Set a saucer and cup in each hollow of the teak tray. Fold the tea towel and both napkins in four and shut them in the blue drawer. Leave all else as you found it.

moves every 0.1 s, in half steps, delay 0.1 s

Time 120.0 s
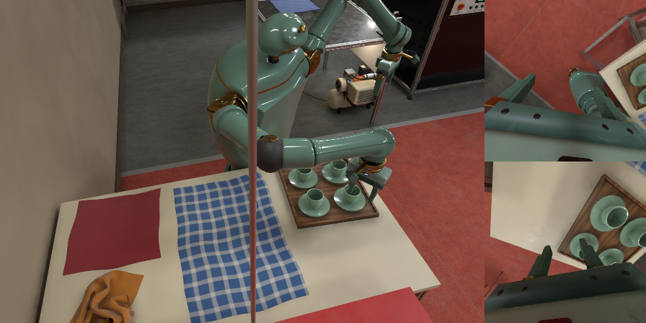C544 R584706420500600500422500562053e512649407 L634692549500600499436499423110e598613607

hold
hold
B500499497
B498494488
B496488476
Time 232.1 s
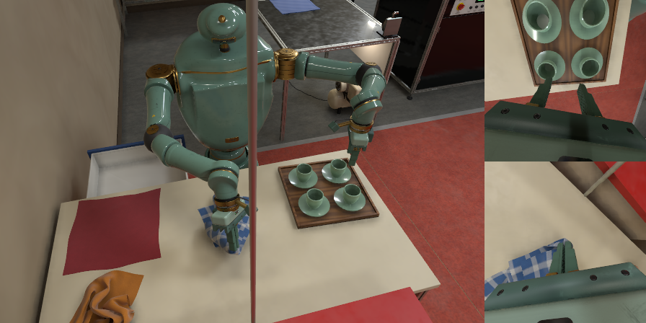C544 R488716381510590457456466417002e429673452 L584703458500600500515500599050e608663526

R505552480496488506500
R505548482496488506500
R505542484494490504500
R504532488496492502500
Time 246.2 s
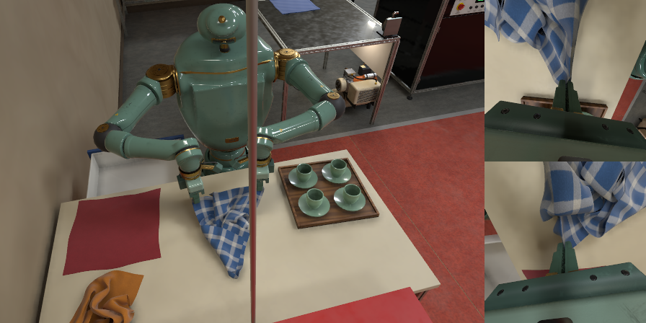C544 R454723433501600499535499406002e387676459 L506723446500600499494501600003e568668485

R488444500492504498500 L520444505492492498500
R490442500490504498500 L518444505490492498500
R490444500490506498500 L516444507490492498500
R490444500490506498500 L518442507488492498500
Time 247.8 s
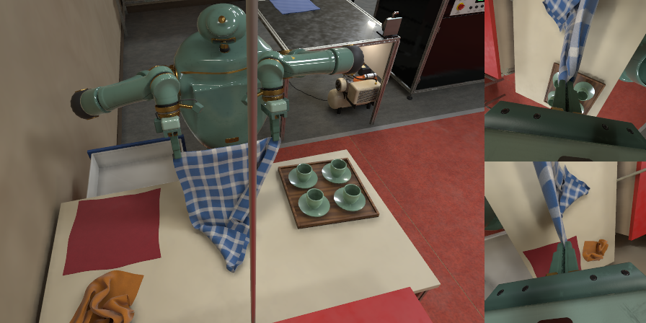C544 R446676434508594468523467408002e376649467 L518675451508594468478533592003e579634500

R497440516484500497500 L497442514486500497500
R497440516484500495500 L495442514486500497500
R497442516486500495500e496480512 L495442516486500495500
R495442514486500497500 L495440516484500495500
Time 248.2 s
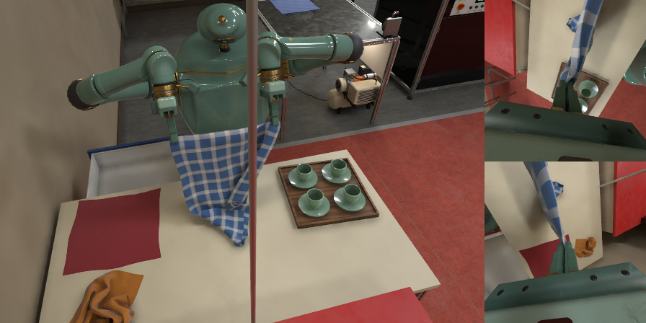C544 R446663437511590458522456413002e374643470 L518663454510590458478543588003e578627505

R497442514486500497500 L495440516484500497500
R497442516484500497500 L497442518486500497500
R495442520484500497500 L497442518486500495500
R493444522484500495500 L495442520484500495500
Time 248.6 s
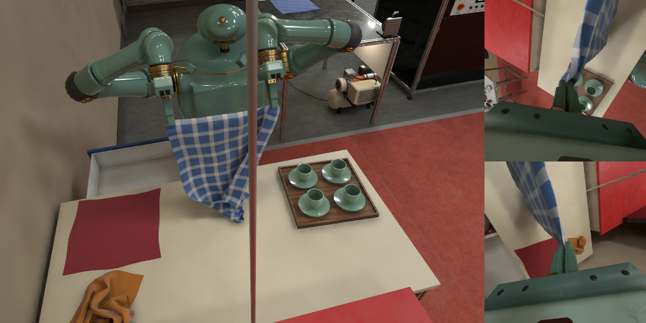C544 R445649440513584447521445419002e374637473 L517649458513584448480554582003e577619510

R493446526486500495500 L493446526484500495500
R493452534488500498500 L491452536486500497500
R492458542490500498500 L490458542490500498500
R490464548492500498500 L490462546492500498500
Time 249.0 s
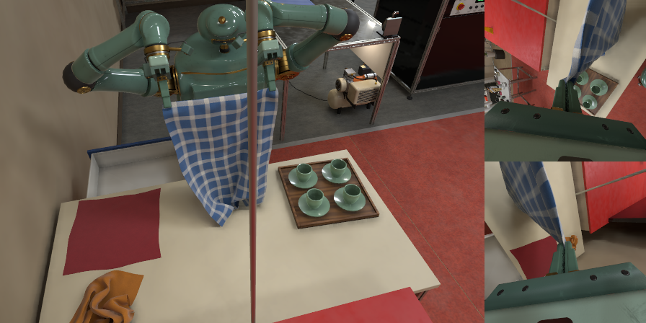C544 R443638447515578439519437425002e372632478 L515638464515578439482563575003e575612517

R488468550492500498500 L488468550492500498500
R488470550492500500500 L486472551494500498500
R488472550494500500500 L488472552494500500500e493476532
R490476548494500498500 L488474548494500500500e493484522
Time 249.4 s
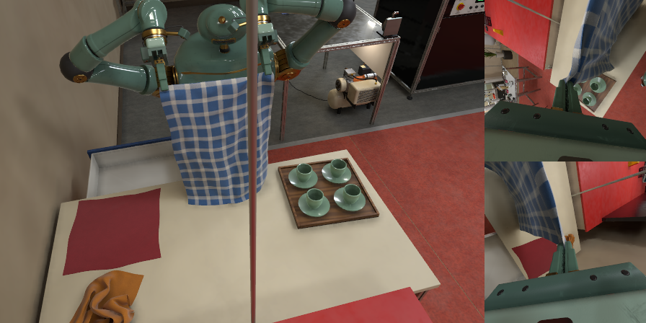C544 R441631457516574434518432429002e369627484 L512631474517574435483567572003e573606525

R490478542494500498500 L490478542494500498500e493488514
R493482532496500500500 L493484530496500498500
R495486522498500500500 L495486522496500500500
R498494512498500500500 L497492514
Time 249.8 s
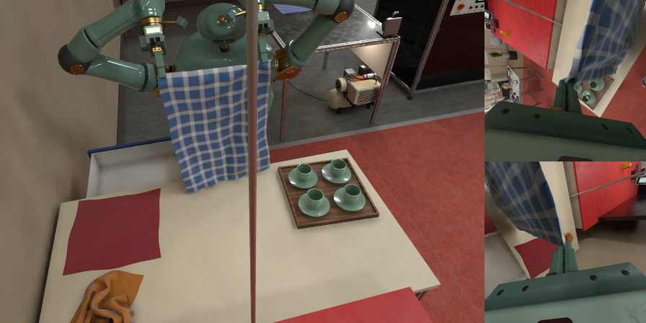C544 R439627465517571432517430431002e367623490 L510627482517571432483570569003e572603529

hold
hold
hold
R500498502
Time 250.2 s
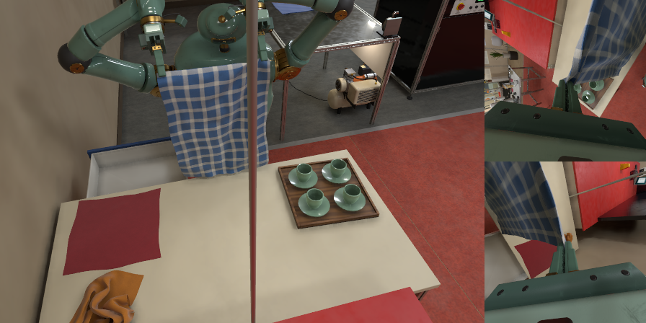C544 R438627466517571431517429431002e367623491 L510626483517571431483571569003e572602531

hold
hold
R502508494 L502508494
R505518486502500500500 L505518486502500500500
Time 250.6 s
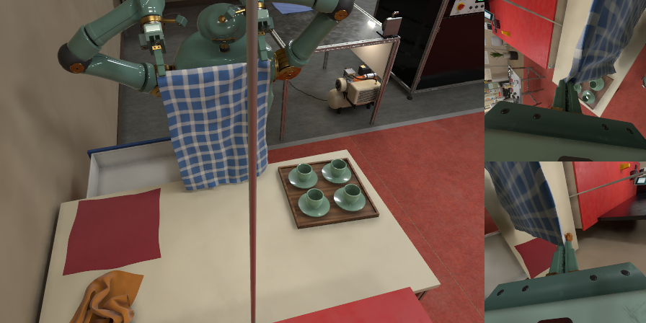C544 R438627466517571431517429431002e367623491 L510626483517571431483571569003e572602531

R507526474 L507528476
R509532468502500500500e505522472 L509534468502500500500
R509534468506500500500e507524468 L509536466504500502500
R509534468508500502500 L509536466508500502500
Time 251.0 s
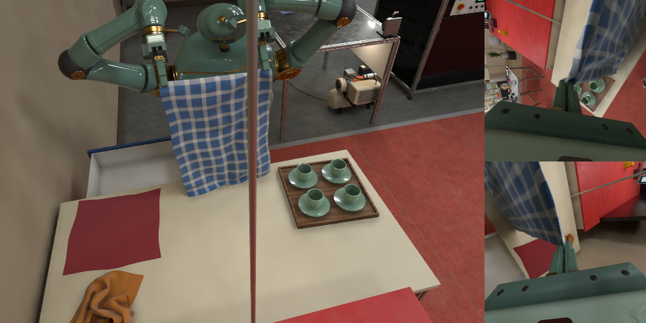C544 R440633460517572433517431430002e367626487 L512633478517572433483569570003e574605526

R507534466506500502500 L509534466508500502500
R507534466506500500500 L509534466506500500500
R507534466506500500500 L507534466506500500500
R507534466506500502500 L507534466506500502500
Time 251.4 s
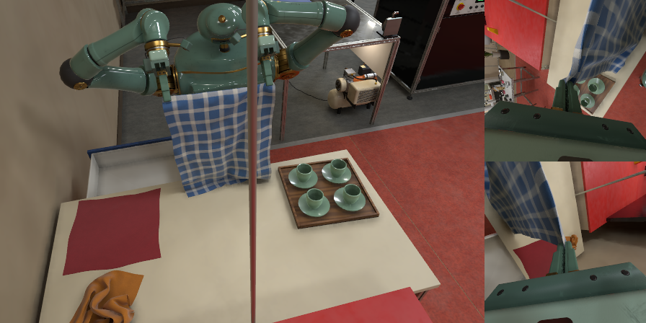C544 R442640454516576437518435427002e369631481 L514640471516576437482565574003e576611519

R509534466506500502500 L509534466506498502500
R509532466506500502500 L509534468506498502500e507534468
R507534468506500500500 L509534468506500500500
R507534466506500500500 L509534466506500500500
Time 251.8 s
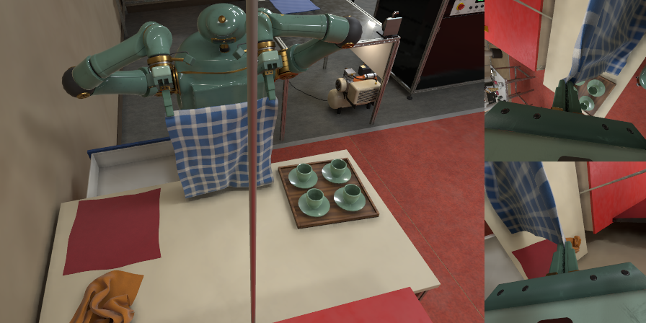C544 R444648445515579441519439423002e370636477 L516648463515579441481561577003e577617513

R507532466506500502500 L509534466506500502500
R509534468506500502500 L509534466506500502500
R509534466506500502500 L509534466506500502500
R507534466506500502500 L507534466506500502500
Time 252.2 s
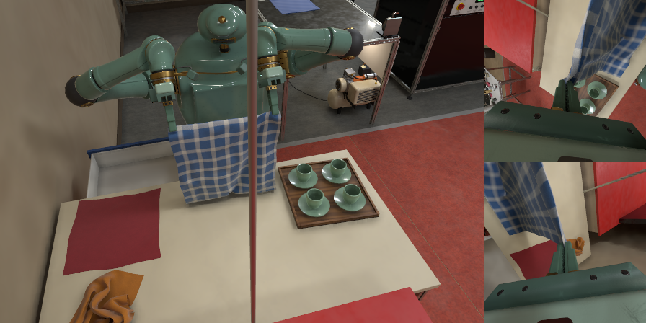C544 R446655439514582445520443420002e372641472 L517655456514582444480557580003e579624507

R507534466506500500500 L507534466506500500500
R507532468506500500500 L509534466506500500500
R507532468506500502500 L509534468506500502500
R507534466506500502500 L509534468506500502500
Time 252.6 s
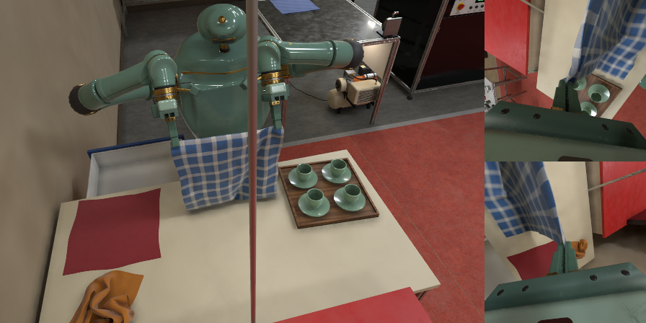C544 R448663430513585449521448417002e375646469 L519663448513585449480553583003e579631502

R507534466506500502500 L509534468506500502500
R507534468506500500500 L507534466508500502500
R507534468506500500500 L507534468508500502500
R507534468508500502500 L509534468506500502500
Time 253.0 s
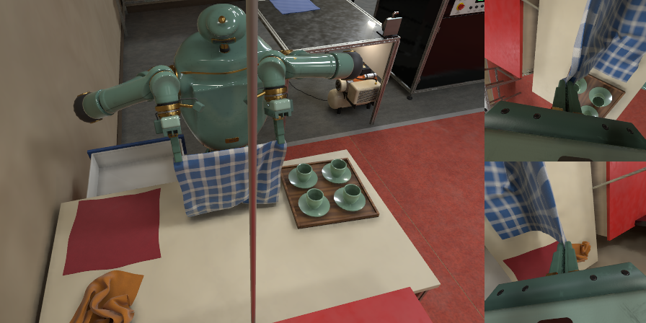C544 R449670424512588453521452415002e378651465 L521670441512588453479548585003e579638498

R507532468508500502500 L509534468506500502500
R507532466506500502500 L509534466508500500500
R507534466506500502500 L509534468508500500500
R507534466506500500500 L509534468506500502500e493536484
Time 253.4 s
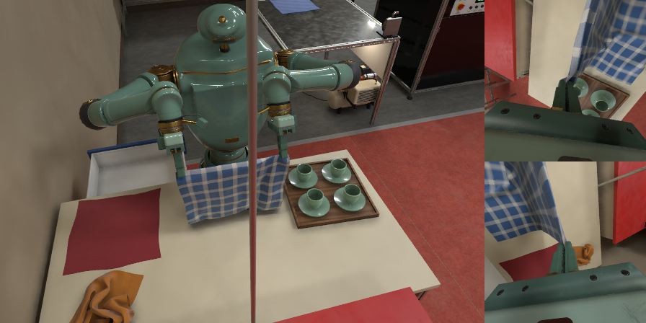C544 R451678416510591459522458412002e382655462 L523678433511591459478542588003e578644494

R509534468508500500500 L509534468506500502500e491538484
R507532468508500502500e529524483 L509534468506500502500
R507532468506502502500 L507534468508500502500
R507534468506502502500 L509534468508500502500
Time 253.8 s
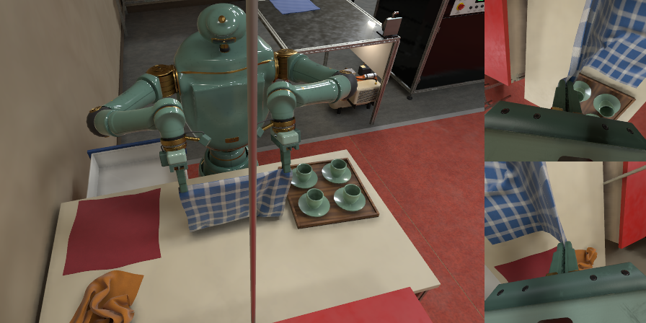C544 R453686408509593465523464410002e387660459 L525686426509593464477537590003e576651491

R507530470506500502500 L507530470506500502500
R505526474506500500500 L507526474504500502500
R505520480504500500500 L505520480504500500500
R503514486 L503514486
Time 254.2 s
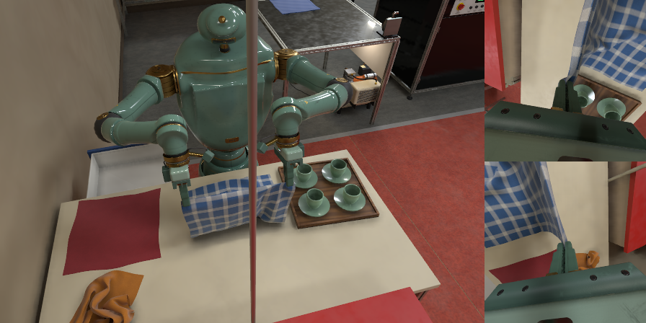C544 R455693402508595469523468408002e392664456 L527693419508595469477532592003e572657488

L502506494
R500500500500500500500 L502500500500500500500
hold
hold
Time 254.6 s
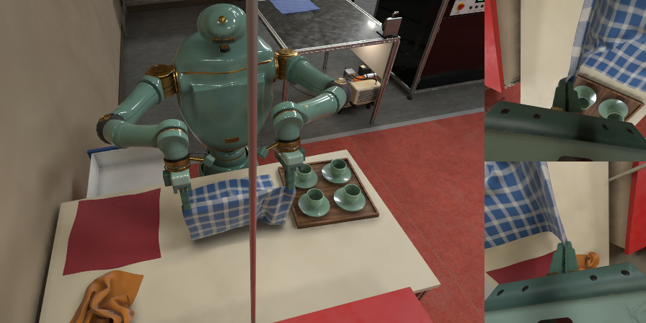C544 R455694400508595470523469408002e393665456 L527694418508595470477531592003e571658487

hold
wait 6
R500498504 L500498504 B501500500
R498498508 L500498508 B503500500
R498498510 L500498510 B504500500
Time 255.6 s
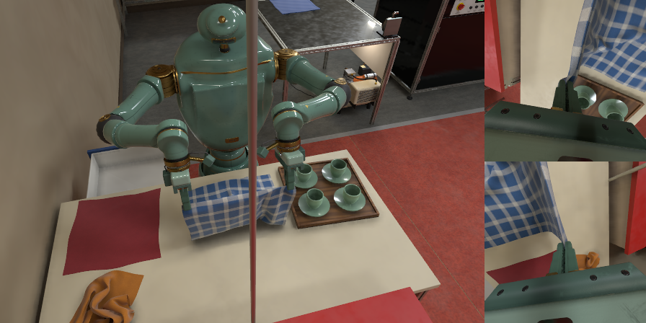C544 R455694401508595470523469408002e393665456 L527694418508595470477531592003e571658487

R498500512 L498498512 B506500501
R497500516 L497498516 B508499501
R497500520 L497500518 B509499500
R493498522 L495500522 B510499500
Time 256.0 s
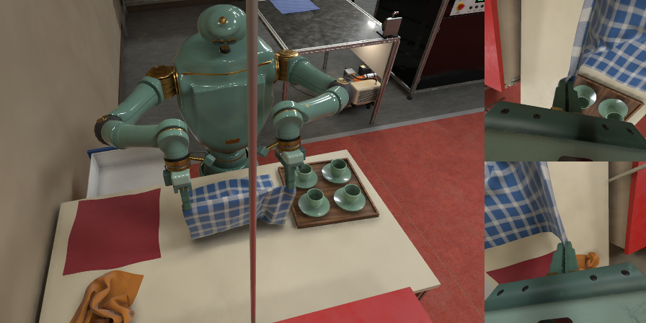C544 R455694401508595469523468408002e392665454 L527694418508595469477532592003e573657486

R493496526 L493498526 B512499501
R495498528 L495498528 B513499501
R495502528 L495500528 B514500501
R493500532 L493498530 B515500501
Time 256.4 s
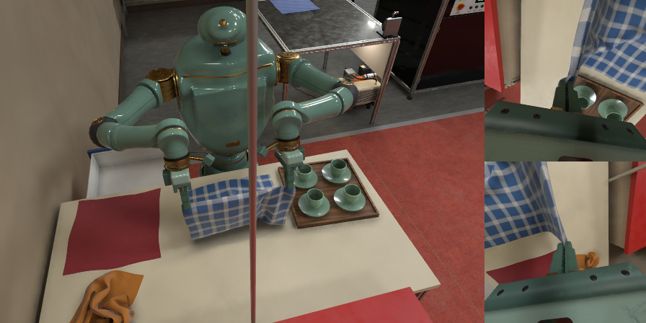C544 R455694401508595469523468408002e389664450 L527694418508595469477532592003e577656483

R495498534 L493498532 B516499501
R492498534502502500500 L492498534 B516499501
R493500532 L493498532502502500500 B516499501
R492498536 L492498534 B517499501
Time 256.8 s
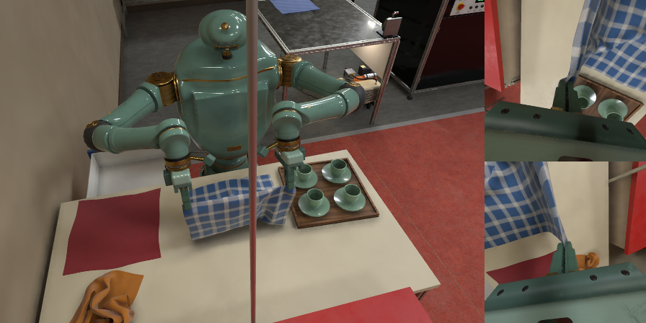C544 R455694401508595470523469408002e387663445 L527694418508595469477532592003e581655478

R492498536 L492500534 B517499501
R492500532 L492500532 B516499501
R492500532 L492498532 B516499501
R492498534 L492498532 B516499501
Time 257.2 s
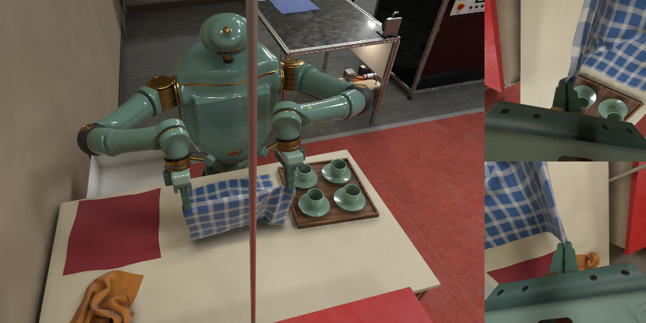C544 R455694401508595470523469408002e385662440 L527694418508595470477531592003e584653473

R495498530 L495498530 B515499500
R495500528 L495498528 B513499500
R495498528 L495498526 B512499501
R495498526 L495500524 B511499501
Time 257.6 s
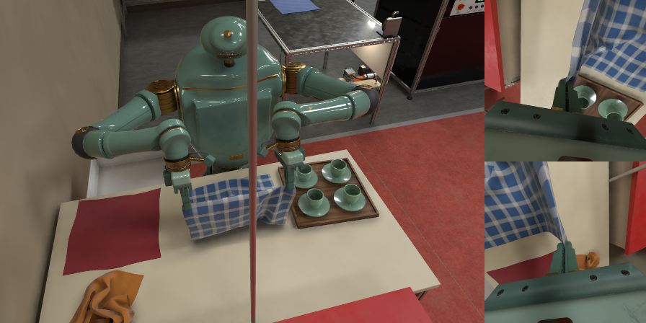C544 R455694401508595470523469408002e383661435 L527694418508595470477531592003e587651469

R497500520 L495500520 B510499501
R495500518 L495498518 B509500500
R495498514 L497498514 B507500500
R497498512 L497498512 B505500500
